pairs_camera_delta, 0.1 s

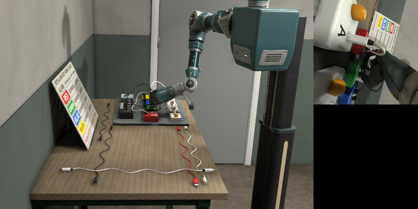R -32 0 1867, -72 32 62, -59 19 -78, 0, tips 17 35 106, 25 55 108, 7 45 64, -10 43 57, -22 41 52. Base. Camera 591, 3 -96 -29

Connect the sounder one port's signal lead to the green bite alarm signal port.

position x=+1 y=+6 z=+4 rotation rx=-0.1 ry=+0.0 rz=+0.0 thumb thumb_x=+3 thumb_y=+19 thumb_z=-12 index index_x=-3 index_y=-16 index_z=-11 middle middle_x=+0 middle_y=+1 middle_z=-1 ring ring_x=-1 ring_y=+0 ring_z=-1 little little_x=+0 little_y=+1 little_z=-1 | base forward=+0 left=+0 turn_left=+0.0
